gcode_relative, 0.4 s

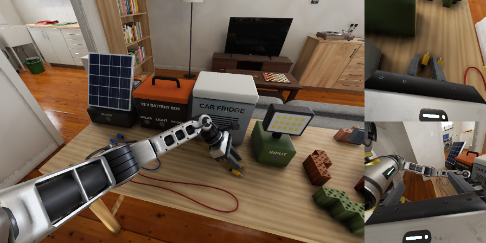R 263 -170 354, 10 99 -7, 99 -10 -5, 110. L 512 -93 21, -8 -74 -67, -99 10 0, 30. Base. Camera 123 22 492, 76 20 -62, 25 -97 0

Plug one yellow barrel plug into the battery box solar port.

T2 G91 G1 X-0.1 Y0.2 Z-9.2 A-0.5 B-0.1 C0.0 S30.0
